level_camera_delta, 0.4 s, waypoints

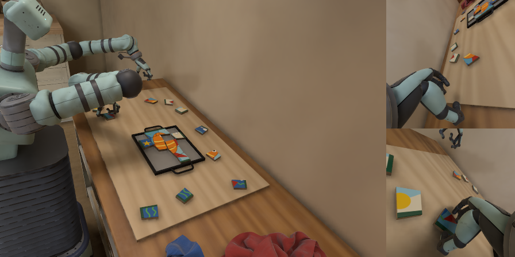R -322 607 993, 0 100 0, 85 0 53, 29, tips 13 11 91, 13 68 92, 5 36 62. L -215 551 1303, 0 100 -1, -93 0 37, 27, tips 13 -12 91, 13 -66 92, 6 -37 62. Base. Camera 627, 5 54 84, 100 -10 0

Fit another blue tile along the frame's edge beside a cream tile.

R500500500500500500491t501505500i501493500m500500499 L500500500500500500501t499500500i500500500m500500500 B500501500
